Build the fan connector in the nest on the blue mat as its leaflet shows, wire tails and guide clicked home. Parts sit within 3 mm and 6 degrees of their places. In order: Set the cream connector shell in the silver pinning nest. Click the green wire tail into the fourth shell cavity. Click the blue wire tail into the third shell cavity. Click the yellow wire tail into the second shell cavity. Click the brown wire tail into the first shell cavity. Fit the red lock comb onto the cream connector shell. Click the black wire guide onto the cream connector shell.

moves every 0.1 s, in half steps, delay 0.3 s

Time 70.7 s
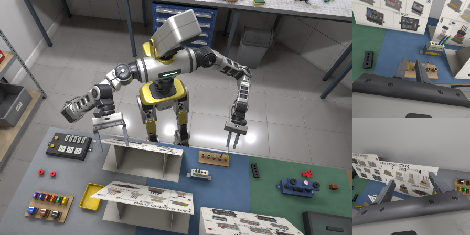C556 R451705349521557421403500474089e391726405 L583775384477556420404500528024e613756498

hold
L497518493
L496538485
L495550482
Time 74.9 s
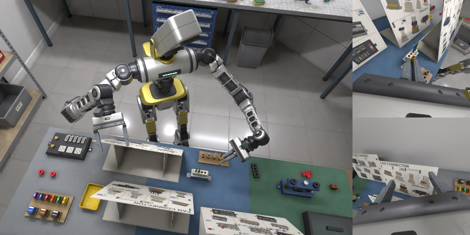C556 R451705349521557421403500474089e391726405 L566766362422556473467500594006e602750448

hold
L500500500
L496502499
L471506493
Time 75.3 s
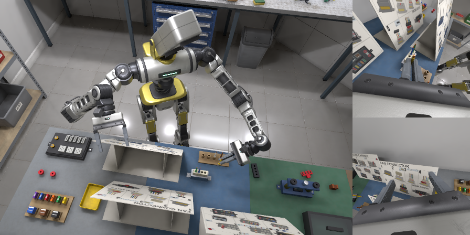C556 R451705349521557421403500474089e391726405 L564765361419556480476500597006e599747442

L444512486
L433518484
L440520486
L450520488
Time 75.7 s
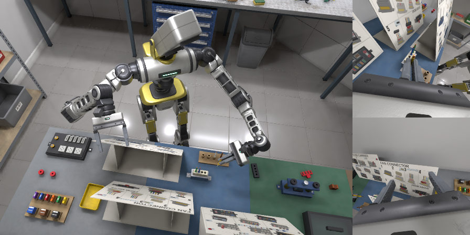C556 R451705349521557421403500474089e391726405 L562765360419555480476500597006e598747441

L459518489
L471520493
L483520496
L494522498
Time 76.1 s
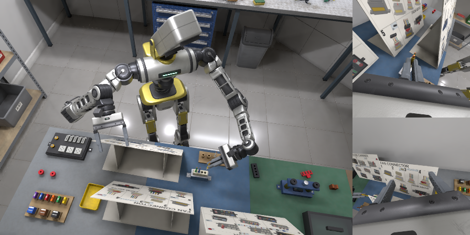C556 R451705349521557421403500474089e391726405 L549769357419556480476500597006e593750439

L498522499
L500522500
L500522500
L500524500
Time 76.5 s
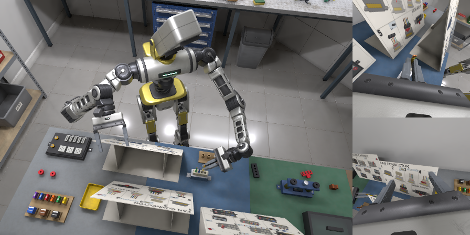C556 R451705349521557421403500474089e391726405 L545773356419556480476500597006e591752438

L500526500
L500526500
L500526500
L500524500
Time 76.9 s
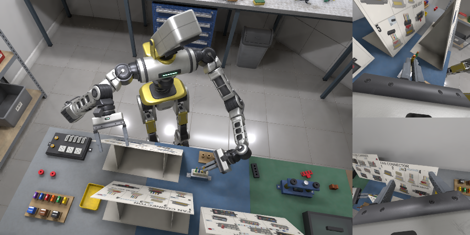C556 R451705349521557421403500474089e391726405 L545778356419555480476500597006e590754439

L500520500
L500518500
L500522500
L501522498
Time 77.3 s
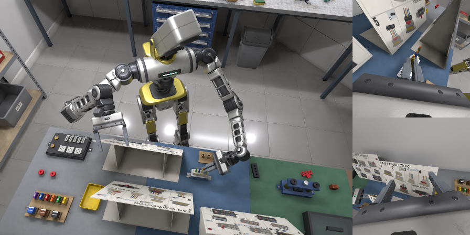C556 R451705349521557421403500474089e391726405 L545784356419555481477500597006e588755439

hold
hold
L500510500
L500502500502498497511
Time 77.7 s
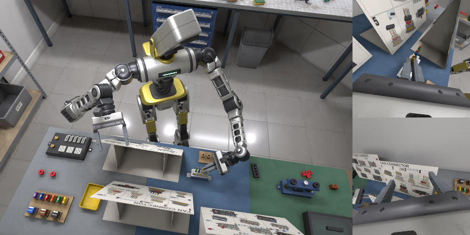C556 R451705349521557421403500474089e391726405 L545784356418554480477500597006e588755439

L500500500
L500496500
hold
hold
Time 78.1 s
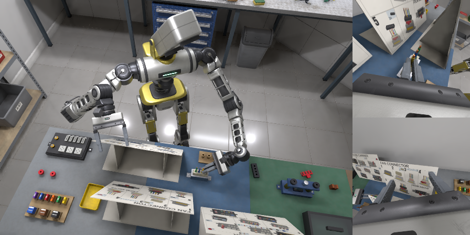C556 R451705349521557421403500474089e391726405 L545784356419555481476500597016e589755439

hold
L515488503
L530478506
L539470510
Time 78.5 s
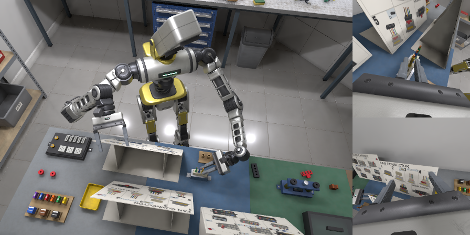C556 R451705349521557421403500474089e391726405 L545784356419556480476500597017e589755439

L538470511
L535474512500494500500
L530482516501486498500
L529490525501476498500
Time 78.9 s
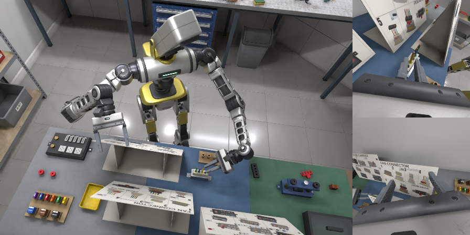C556 R451705349521557421403500474089e391726405 L550780357419556480476500597017e592754440

L529496532499468497507
L527498535502466497500e537524578
L524498536502464497500
L524500533502464497500
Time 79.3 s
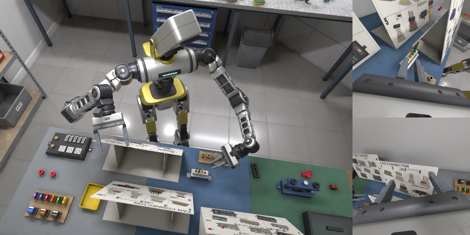C556 R451705349521557421403500474089e391726405 L557776361422557473467500594017e598754447

L523500530501464498500
L522500529501464498500
L520502528503464499500
L522502529504464498500
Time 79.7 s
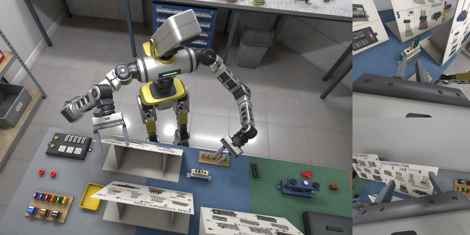C556 R451705349521557421403500474089e391726405 L563775368434559454443500582024e606758464

L522500529504466498500
L523500530503466499500
L524502533503464499500
L524504536503464499500
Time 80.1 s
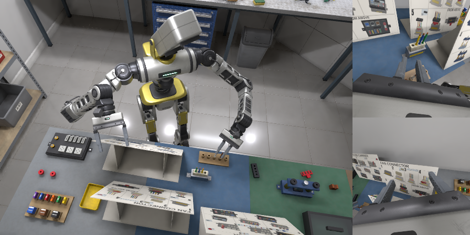C556 R451705349521557421403500474089e391726405 L568775375451561438421500562024e612757479

L524502536503466499500
L520502528503472499500
L513502516503478499500
L507502507
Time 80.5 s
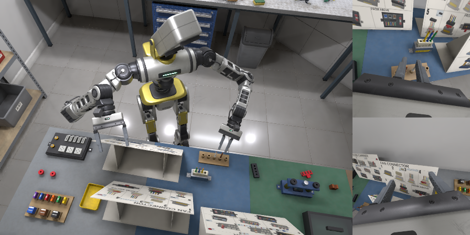C556 R451705349521557421403500474089e391726405 L572776381467562429409500542024e614755487

L501502503500496500500
L500500500
hold
L499502497
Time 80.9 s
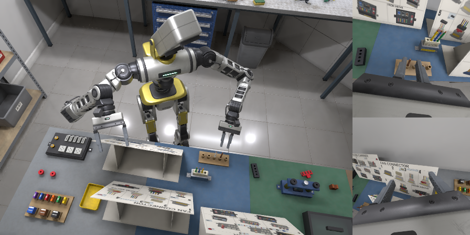C556 R451705349521557421403500474089e391726405 L575776385479563426404500527024e614755492

L497520493
L496538488
L496550485
L497550483
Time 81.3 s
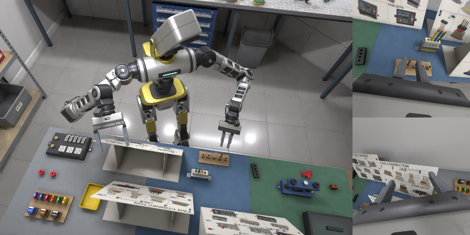C556 R451705349521557421403500474089e391726405 L575776385479563425404500527024e614755492

L497544486
L498534489
L497524493
L496516495
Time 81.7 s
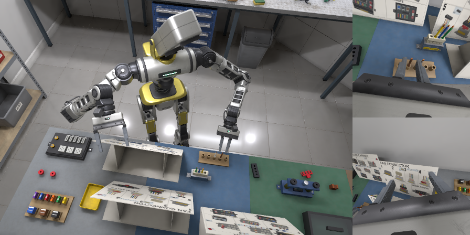C556 R451705349521557421403500474089e391726405 L574785382479563425404500527024e611760491

L498510496
hold
hold
L502500501500500500476
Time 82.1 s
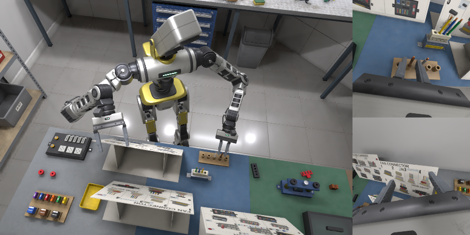C556 R451705349521557421403500474089e391726405 L574791381479563425404500527024e609763490

hold
hold
hold
hold
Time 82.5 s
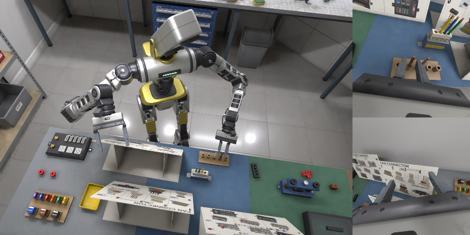C556 R451705349521557421403500474089e391726405 L574791380479563425404500527022e608763490

hold
L500482500
L500464500
L500450500
L498448499
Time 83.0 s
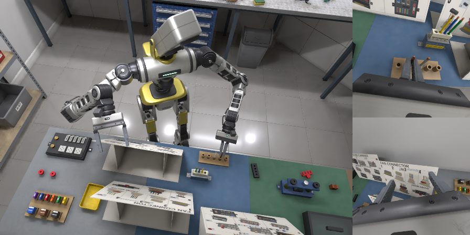C556 R451705349521557421403500474089e391726405 L574791380479563425404500527006e609763490

L499452494500506500500
L498460489500512500500
L496466478500522500500
L492472466500532500500
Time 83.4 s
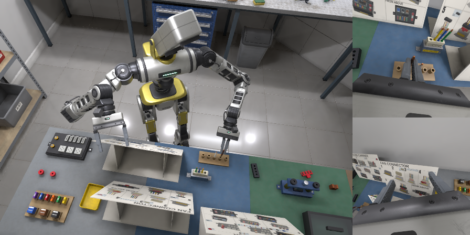C556 R451705349521557421403500474089e391726405 L574781380479563425404500527006e610760488

L491476463500536500500
L492478466499536502500
L492482473499536502500
L492484476498536499500
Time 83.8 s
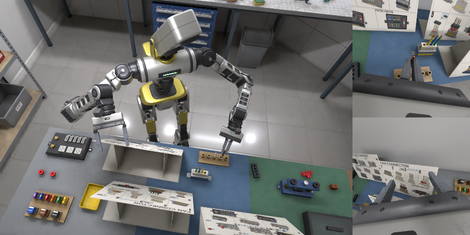C556 R451705349521557421403500474089e391726405 L573774375465563431410500545006e613756481

L492488480498536499500
L492490483500538500500
L494490484500538500500
L494488484500536500500
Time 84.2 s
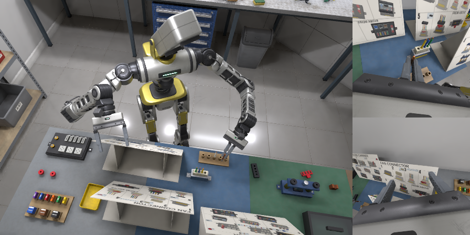C556 R451705349521557421403500474089e391726405 L571770368446563444428500569006e611754468

L495488482500536500500
L496488481500536500500
L497488479499536497500
L496488478499534497500
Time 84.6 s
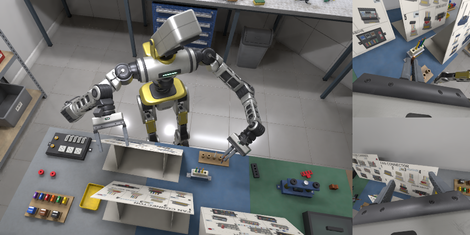C556 R451705349521557421403500474089e391726405 L570768365434563458446500584006e608752460

L495490482500528500500
L498492489500520500500
L501496496500510500500
hold
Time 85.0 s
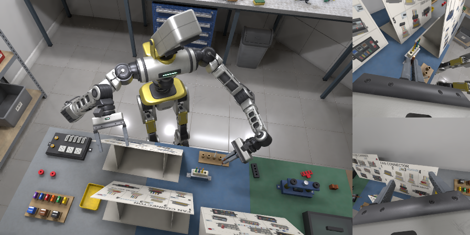C556 R451705349521557421403500474089e391726405 L569765361426563476470500595006e603746446

hold
L471508493
L442514485
L431518485500502500500
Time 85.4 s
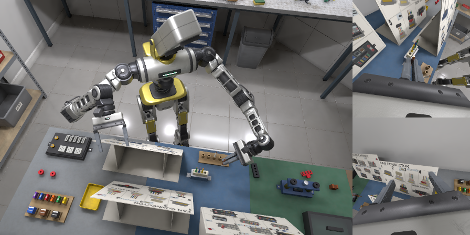C556 R451705349521557421403500474089e391726405 L569765360425563482476500597006e600743440

L440518486
L448520487
L459520489
L471520493
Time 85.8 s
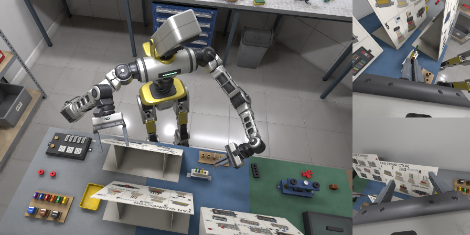C556 R451705349521557421403500474089e391726405 L558768357424563482477500597006e597745439

L483520496
L493522500
L498522499
L500522500
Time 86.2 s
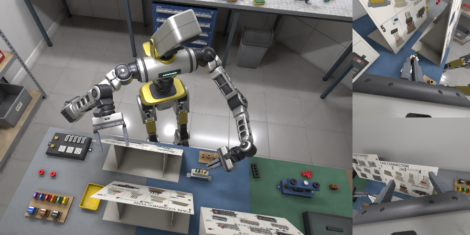C556 R451705349521557421403500474089e391726405 L550772355424563482477500597006e593747437

L500522500
L500524500
L500524500
L500526500
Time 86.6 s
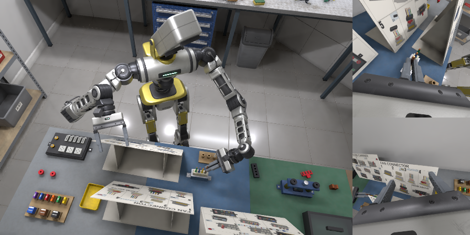C556 R451705349521557421403500474089e391726405 L549777355424563482477500597006e591750437

L500526500
L500524500
L500520500
L502518501
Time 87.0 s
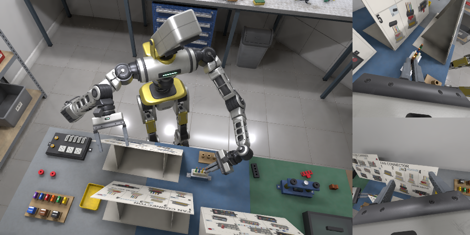C556 R451705349521557421403500474089e391726405 L549782355424563482477500597006e591751437

L502522501
L501522498
hold
hold
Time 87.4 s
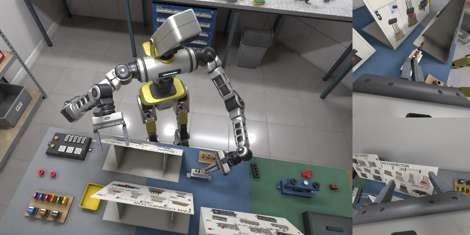C556 R451705349521557421403500474089e391726405 L549784355424562482477500597006e590752437

L500512500
L500502500502498497511
L500500500
hold
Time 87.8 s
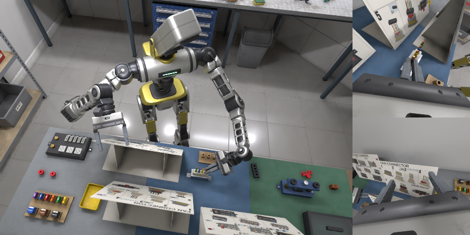C556 R451705349521557421403500474089e391726405 L549784355424562482477500597006e590751437

hold
hold
hold
R499482490498500499500 L515488503
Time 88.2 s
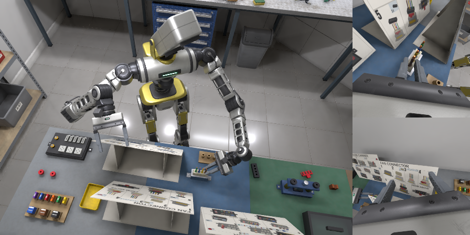C556 R451705349521557421403500474089e391726405 L549784355425563482477500597017e590752437

R498462477496500499500 L527474506
R503442463 L536466507
R506434456e543464457 L538466508
R508440460503500499500e534452467 L543470512500494500500
R508456470504500501500 L549472513499486497500
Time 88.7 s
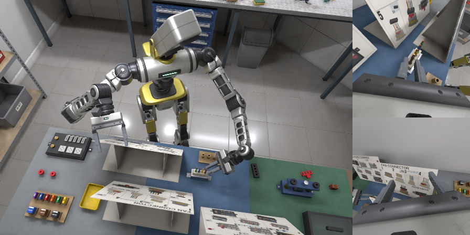C556 R451701347522556420403500474089e393725403 L552781356425563482476500597017e592750438

R506474484 L562476522499476497500
L576478527501470498527
L581482530502466497500e546508567
L576484530502464497500
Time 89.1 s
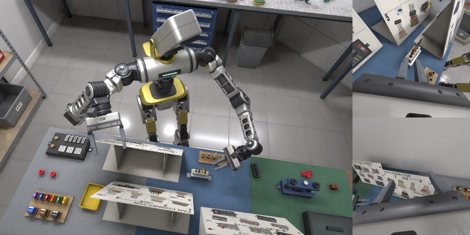C556 R452689338521557421403500474089e401716396 L561775358426564478472500596017e598748442

L572488529502464497500
L570490528502466497500
L572492529504466498500
L575494531504466498500
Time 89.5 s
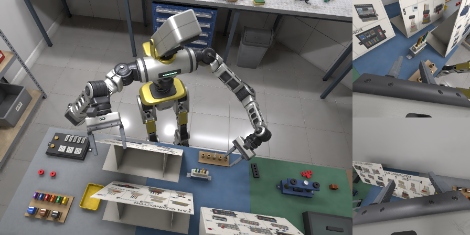C556 R452688338521558421403500474089e402716395 L577770364435566462449500586044e608750456

L579496536504464498500
L583494539504464498500
L587494542505466496500
L587496542505468496500
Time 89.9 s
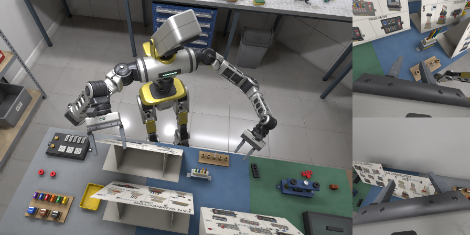C556 R452688338521557421403500474089e402716395 L595768372450568446427500568044e616747473

L570498532502474497500
L546498521501480498500
L522498510
L508500503
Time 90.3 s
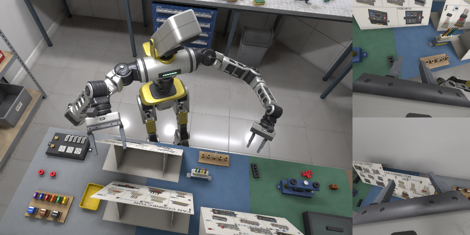C556 R452688338521557421403500474089e402716395 L611767380465571439413500550044e620743483

hold
hold
hold
hold
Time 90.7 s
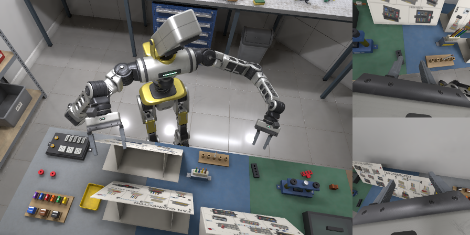C556 R452688338521557421403500474089e402716395 L617767382471571436409500542044e621740488

L500500500 B500500503
B500500513
B499500528
R503500499500498500500 L503500502 B499500542
R504500501 B499500554
R503500500 L502500501500498500500 B499500564
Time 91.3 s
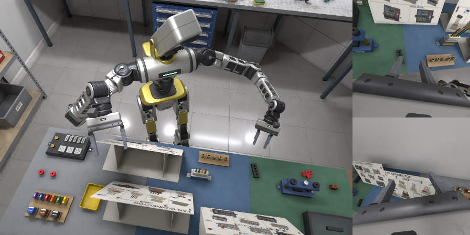C556 R454688337523557421404500473089e403716394 L619767384472571436409500541044e621740489

R503500500 L502502501 B499500571
B499500574
B499500574
R500500500 B498500571
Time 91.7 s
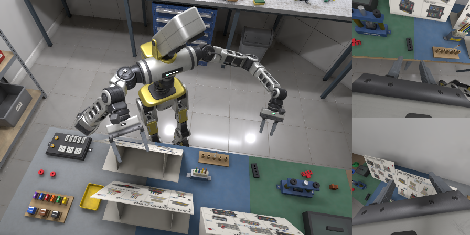C556 R477688333535557426409500457089e418716381 L632767405482571432403500526044e619740509

B498500566
B499500557
B500500545
L498500497 B500500532
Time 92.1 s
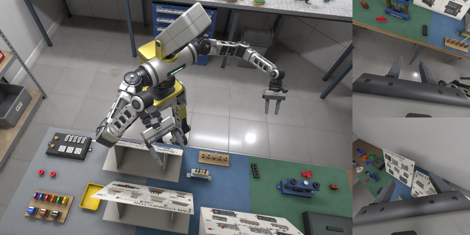C556 R511688334550558435421500439089e442716368 L647767437497571430400500504044e610740536

R496500497 B500500517
L498498496 B503500505
B513500498
R501502497 B527500495
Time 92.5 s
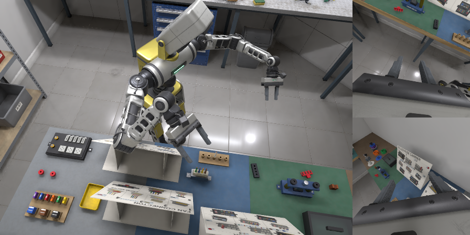C556 R532688338559557443430500428089e459716362 L652767460507571430400500490044e602740553

L503504496501502502500 B542499494
R505504496 B553499493
B559500492
L502502499 B562500492
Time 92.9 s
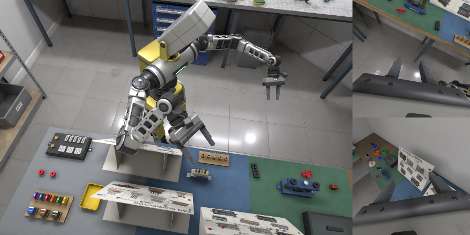C556 R535687335559557443430500428089e463716358 L655767457508571430401501490044e605740549

B561500492
B556499492
B547499493
B535500495
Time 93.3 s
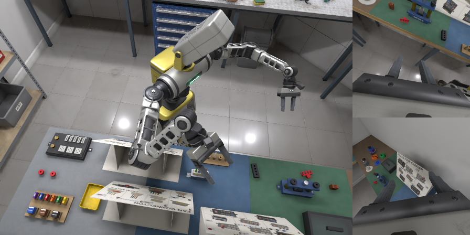C556 R550688317558557442429500430089e478716343 L672767436505571430400500493044e625740530

B521500497
B507500498
B500500493
B499500482
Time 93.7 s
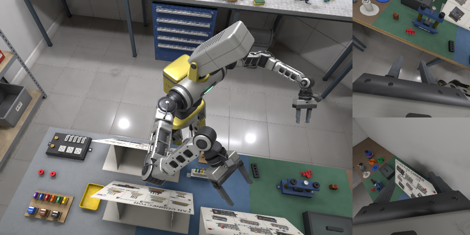C556 R562688301556558441427500431089e490716329 L687767418503572430400500495044e641740513

B501500469
L500502496 B503500458
R497502499500502500500 B504500448
R496500501 L499500498 B504500439
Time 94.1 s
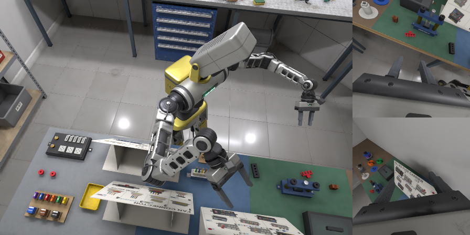C556 R559688300555557439426500433089e488716329 L687767414502571430400500498044e644740509

L499500498 B504500432
B504500427
B504500423
B504499421
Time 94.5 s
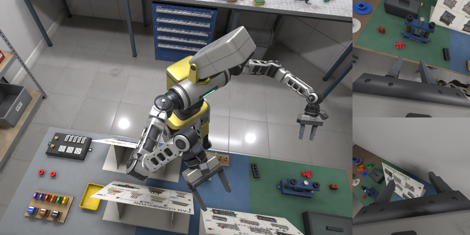C556 R534688296543557430415500448089e466716339 L679767386489571431401500515044e654740484

B505499420
L498498499 B505500422
B504500425
L502500501 B503500431
